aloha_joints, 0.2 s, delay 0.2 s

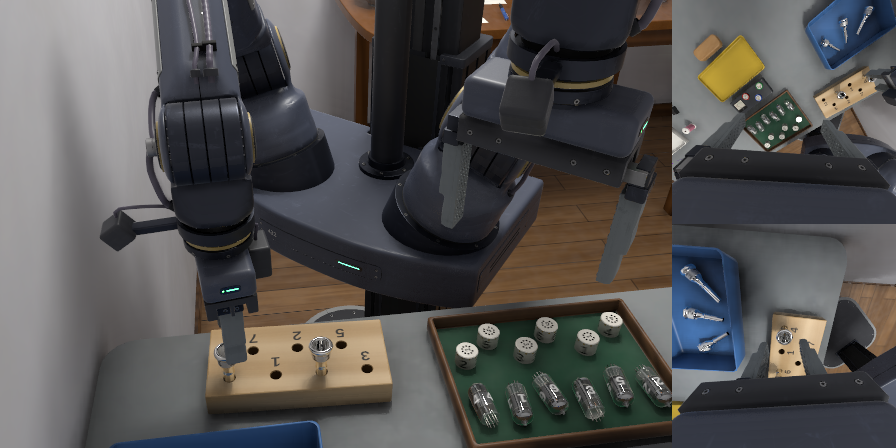R joints -43 51 -5 76 -13 66 85, 457 95 97, 0 0 -100, -64 -76 0, 44. L joints 2 5 -3 80 -20 94 -7, 399 356 296, 0 0 -100, 0 -100 0, 110. Torso joints 413. Camera 816 463 605, -67 -45 -59, -55 83 0
[0.042, 0.082, -0.050, 1.389, -0.345, 1.634, -0.121, 1.00, -0.743, 0.883, -0.093, 1.334, -0.218, 1.153, 1.487, 0.40, 0.413]

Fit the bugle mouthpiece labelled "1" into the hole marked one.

[0.042, 0.083, -0.050, 1.389, -0.345, 1.634, -0.121, 1.00, -0.864, 0.909, -0.076, 1.299, -0.193, 1.194, 1.604, 0.40, 0.413]
